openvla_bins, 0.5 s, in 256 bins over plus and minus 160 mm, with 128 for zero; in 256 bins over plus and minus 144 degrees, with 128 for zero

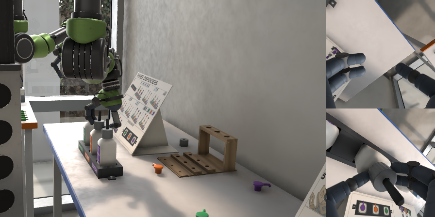R -224 65 1312, -40 85 35, -81 -51 31, 32, tips 0 -25 129, 12 24 131, -12 26 131. L -416 -131 1624, -5 98 20, -90 -13 41, 45, tips 0 32 130, 12 -31 131, -12 -31 131. Base. Camera 464, 5 -98 -20

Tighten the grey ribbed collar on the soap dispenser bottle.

128 127 126 130 82 118 94 128 121 128 128 134 128 128 133 128 128 128 128 128 128 128 91 128 128 128 128 128 128 128 128 128 128 128 128
